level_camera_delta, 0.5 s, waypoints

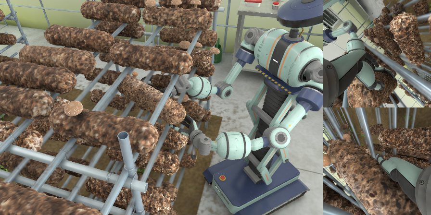R -137 897 1078, -83 -30 -47, -39 91 11, 0, tips 56 103 75, 23 107 124, 5 99 126, -12 94 121. L 14 945 931, -86 -8 50, -45 -31 -84, 52, tips 15 -13 125, 21 -80 125, 4 -80 125, -12 -82 122. Camera 2036, -4 67 74, 100 6 0

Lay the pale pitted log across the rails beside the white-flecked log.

R527498603503515498500i501492503m501492500r500500500 L510500586503513496497t496497499i500500500m500501500r500506500
